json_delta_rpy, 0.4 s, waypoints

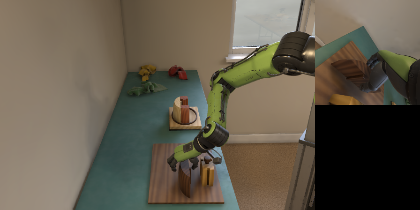R 240 -460 863, -29 -23 -93, 63 -78 0, 58, tips 15 10 125, 23 83 125, 6 83 125, -10 40 66. Base. Camera 912 24 1547, -66 -60 -44, -65 76 -4

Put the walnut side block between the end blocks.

{"arm": {"position": {"x": -0.1, "y": 0.0, "z": -2.3}, "rotation": {"roll": -0.2, "pitch": 0.0, "yaw": 0.0}, "grip": 0.61, "thumb": {"thumb_x": 0.1, "thumb_y": -0.3, "thumb_z": 0.0}, "index": {"index_x": 0.0, "index_y": 0.2, "index_z": 0.0}, "middle": {"middle_x": 0.0, "middle_y": 0.2, "middle_z": 0.0}, "ring": {"ring_x": 0.0, "ring_y": 0.0, "ring_z": 0.1}}, "base": {"forward": -0.1, "left": 0.0, "turn_left": 0.0}}
